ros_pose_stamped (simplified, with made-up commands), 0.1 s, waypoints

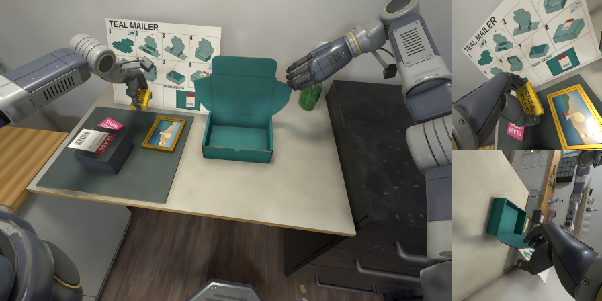R 670 -125 1118, 51 49 -70, -78 61 -14, 40, tips 15 20 124, 21 75 125, 4 75 125, -13 75 122, -27 76 109. L 629 363 1029, 0 0 -100, -99 -15 0, 78, tips 16 -4 125, 21 -98 126, 4 -97 125, -12 -97 122, -27 -94 107. Base. Head 8 52. Camera 110 12 1474, 61 8 -79, 14 -99 0
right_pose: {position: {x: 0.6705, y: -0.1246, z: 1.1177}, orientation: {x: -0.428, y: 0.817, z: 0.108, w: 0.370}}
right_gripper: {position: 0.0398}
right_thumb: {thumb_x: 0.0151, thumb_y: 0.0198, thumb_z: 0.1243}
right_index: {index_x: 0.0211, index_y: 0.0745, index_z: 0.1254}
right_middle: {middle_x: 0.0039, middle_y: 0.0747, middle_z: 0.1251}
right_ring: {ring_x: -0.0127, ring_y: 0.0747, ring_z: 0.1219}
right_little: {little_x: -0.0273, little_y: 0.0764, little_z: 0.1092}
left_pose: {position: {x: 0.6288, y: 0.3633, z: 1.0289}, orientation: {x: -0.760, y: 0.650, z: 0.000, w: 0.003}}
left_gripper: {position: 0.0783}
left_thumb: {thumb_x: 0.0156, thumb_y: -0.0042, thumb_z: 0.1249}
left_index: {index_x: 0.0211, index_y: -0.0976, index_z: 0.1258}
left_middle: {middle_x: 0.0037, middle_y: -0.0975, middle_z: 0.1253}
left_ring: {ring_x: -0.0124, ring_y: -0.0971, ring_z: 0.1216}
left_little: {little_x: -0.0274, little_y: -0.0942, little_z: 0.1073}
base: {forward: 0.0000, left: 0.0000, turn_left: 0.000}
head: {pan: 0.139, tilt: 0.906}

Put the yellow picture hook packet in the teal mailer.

right_pose: {position: {x: 0.6701, y: -0.1247, z: 1.1181}, orientation: {x: -0.429, y: 0.817, z: 0.107, w: 0.370}}
right_gripper: {position: 0.0403}
right_thumb: {thumb_x: 0.0152, thumb_y: 0.0196, thumb_z: 0.1243}
right_index: {index_x: 0.0218, index_y: 0.0739, index_z: 0.1252}
right_middle: {middle_x: 0.0040, middle_y: 0.0753, middle_z: 0.1257}
right_ring: {ring_x: -0.0127, ring_y: 0.0738, ring_z: 0.1218}
right_little: {little_x: -0.0274, little_y: 0.0766, little_z: 0.1092}
left_pose: {position: {x: 0.6111, y: 0.3166, z: 1.0307}, orientation: {x: -0.765, y: 0.644, z: 0.001, w: 0.000}}
left_gripper: {position: 0.0636}
left_thumb: {thumb_x: 0.0162, thumb_y: -0.0363, thumb_z: 0.1211}
left_index: {index_x: 0.0207, index_y: -0.0797, index_z: 0.1277}
left_middle: {middle_x: 0.0037, middle_y: -0.0872, middle_z: 0.1252}
left_ring: {ring_x: -0.0118, ring_y: -0.0914, ring_z: 0.1222}
left_little: {little_x: -0.0273, little_y: -0.0944, little_z: 0.1076}
base: {forward: 0.0003, left: 0.0001, turn_left: 0.000}
head: {pan: 0.137, tilt: 0.906}
